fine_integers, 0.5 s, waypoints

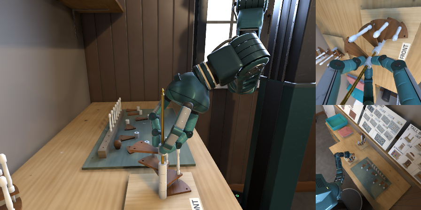R 449 434 147, 45 24 -86, -79 55 -26, 15, tips 0 -15 152, 13 8 152, -14 8 153. Base. Camera 473 779 337, -3 -96 -28, -100 3 -1
44947,43366,14711,-12789,22661,-124,1469,0,-1538,15239,1320,762,15221,-1413,816,15257,0,0,0

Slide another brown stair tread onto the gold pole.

45044,43442,12172,-12436,22812,-199,0,0,-1185,15089,728,609,15011,-791,403,14936,1,-1,1
